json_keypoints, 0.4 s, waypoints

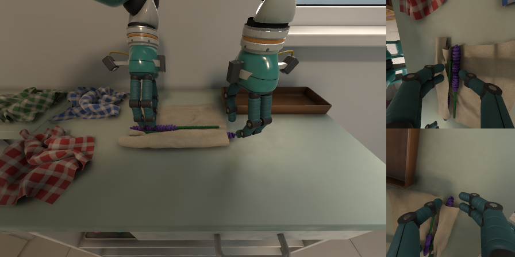R 436 -100 846, 2 0 -100, -94 -35 -1, 31, tips 0 -24 146, 12 24 147, -12 24 147. L 459 101 841, -42 1 -91, 91 -1 -42, 27, tips 0 24 147, 12 -20 147, -12 -20 147. Base. Head 0 42. Camera 192 0 1049, 74 0 -67, 0 -100 0
{"right": {"points": [434.4, -100.3, 966.1, 460.1, -91.3, 846.5, 412.4, -109.0, 845.7], "thumb": [0.0, -24.3, 145.5], "index": [11.5, 23.7, 146.7], "middle": [-11.5, 23.6, 146.8]}, "left": {"points": [508.7, 99.6, 950.3, 480.1, 100.4, 831.5, 437.3, 100.9, 851.1], "thumb": [0.0, 24.4, 146.7], "index": [11.5, -19.7, 147.1], "middle": [-11.5, -19.9, 146.7]}, "base": [0.0, 0.0, 0.000], "head": [-0.002, 0.733]}

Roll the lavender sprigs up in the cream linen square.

{"right": {"points": [432.9, -96.2, 972.9, 463.1, -87.9, 853.5, 407.8, -104.6, 852.3], "thumb": [0.0, -28.4, 145.6], "index": [11.5, 26.2, 146.7], "middle": [-11.5, 26.1, 146.8]}, "left": {"points": [491.1, 97.4, 961.2, 476.3, 98.3, 839.9, 432.6, 98.8, 853.9], "thumb": [0.0, 22.7, 146.1], "index": [11.5, -21.2, 147.1], "middle": [-11.5, -21.3, 146.7]}}
